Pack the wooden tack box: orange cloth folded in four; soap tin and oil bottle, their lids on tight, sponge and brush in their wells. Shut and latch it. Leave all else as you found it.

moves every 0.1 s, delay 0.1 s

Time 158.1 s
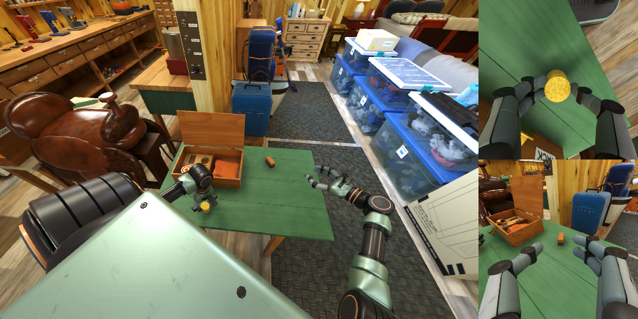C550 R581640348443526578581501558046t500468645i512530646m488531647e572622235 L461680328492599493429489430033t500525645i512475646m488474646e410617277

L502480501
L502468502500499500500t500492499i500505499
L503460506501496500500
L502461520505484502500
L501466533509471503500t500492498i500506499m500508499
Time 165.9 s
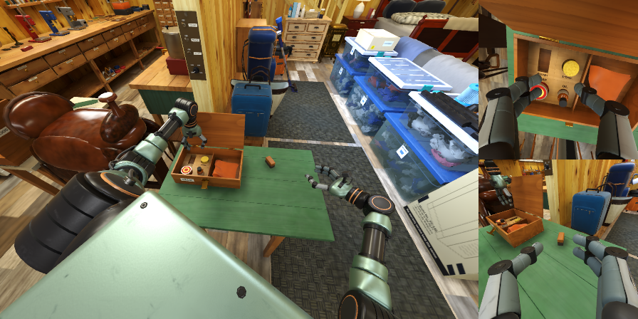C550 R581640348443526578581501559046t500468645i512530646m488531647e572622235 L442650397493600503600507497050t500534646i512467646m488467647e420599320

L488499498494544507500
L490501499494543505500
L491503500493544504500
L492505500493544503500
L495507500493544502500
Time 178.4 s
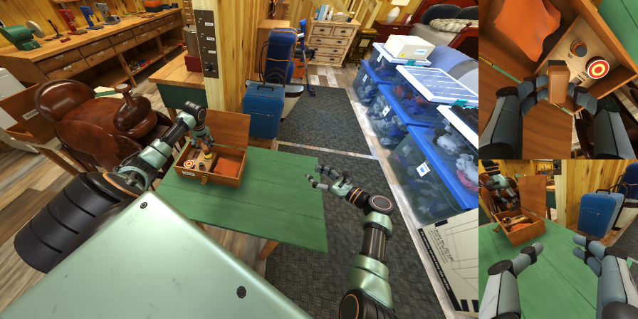C550 R582639348443526578581500559046t500468645i512530646m488531647e576622235 L456650397499599514409505458025t500521645i512478647m488478647e425604318

B488532534
B493518521
hold
hold
hold
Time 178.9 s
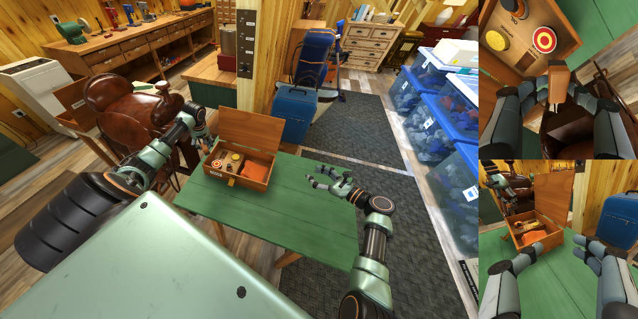C550 R581640347443526578581501558046t500468645i512530646m488531647e571622233 L454650396498599514409504459025t500521645i512478647m488478646e420603316

hold
hold
hold
hold
hold
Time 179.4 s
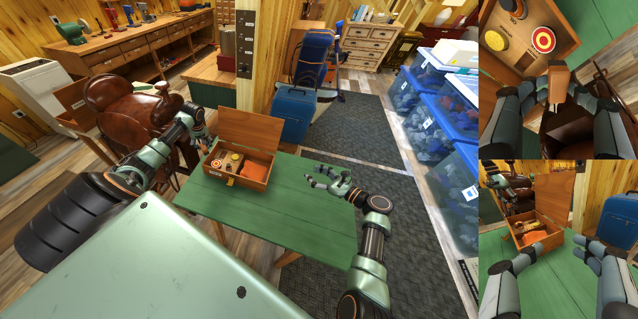C550 R579640348443526578581501558046t500468645i512530646m488531647e570622234 L453650396498599514409504459025t500521645i512478647m488478646e419603317

hold
hold
L508500504501507502500
L517502511501514505500
L529504519502523508500
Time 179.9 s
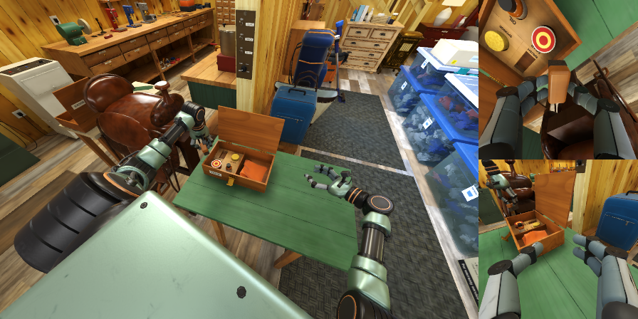C550 R579640348443526578581501559046t500468645i512530646m488531647e570622234 L453650397498599515409504460025t500521645i512478647m488478646e421604318

L538506525503530511500
L542507527504534512500
L538505524504532512500
L530504519503526509500
L520502512502517506500
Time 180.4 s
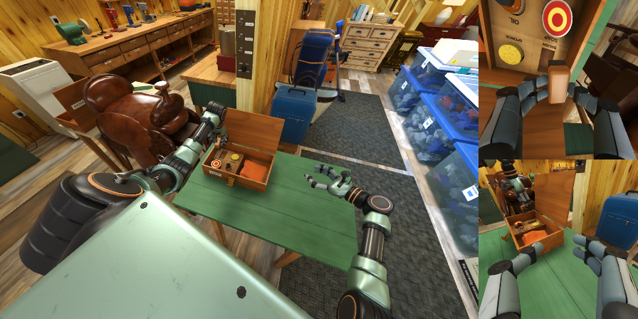C550 R579640347443526578581501558046t500468645i512530646m488531647e569622234 L472654411489597523402486515025t500521645i512478647m488478646e449608324

L510500506502509503500
L503499501501503501500
hold
hold
hold
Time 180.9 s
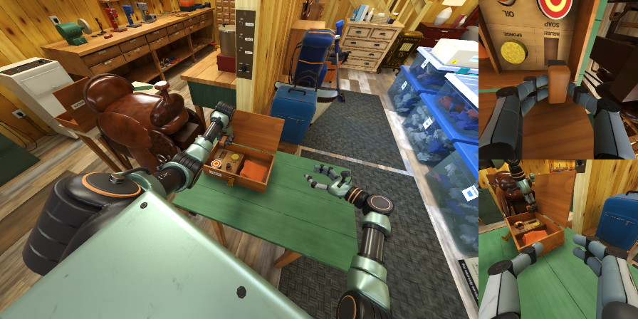C550 R579640347443526578581501559046t500468645i512530646m488531647e569622234 L478655415488596526407480530025t500521645i512478647m488478646e456606325

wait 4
L499497497
L498496496
hold
hold
L500498498
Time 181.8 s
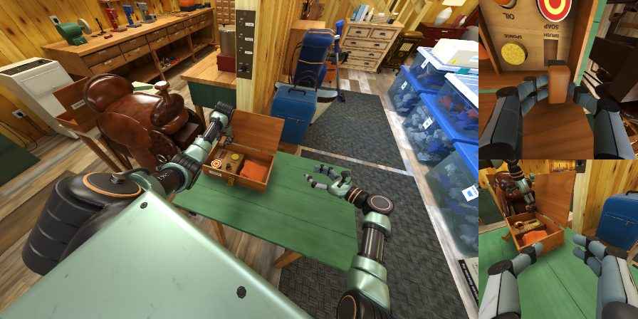C550 R579640347443526578581501558046t500468645i512530646m488531647e569622234 L477654414488596526407480530025t500521645i512478647m488478646e455607325

hold
L500498499
L500498499
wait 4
L497505491
L495513485
L496524489500501500500
L498531496
